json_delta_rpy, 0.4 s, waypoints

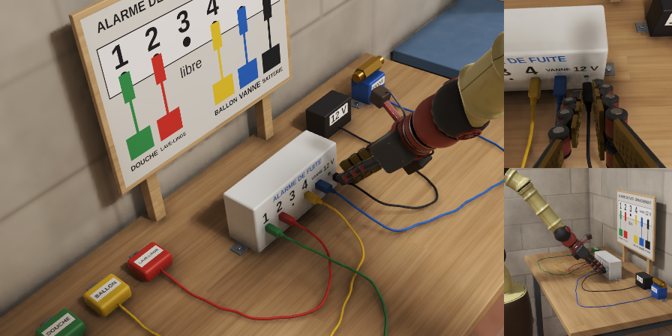R 548 -118 66, 68 0 -74, 0 -100 0, 12. Camera 24 617 803, 57 -54 -62, -74 -67 -9

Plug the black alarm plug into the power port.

{"arm": {"position": {"x": 9.8, "y": -0.1, "z": 0.9}, "rotation": {"roll": 0.0, "pitch": -0.1, "yaw": 0.0}, "grip": 0.00}}
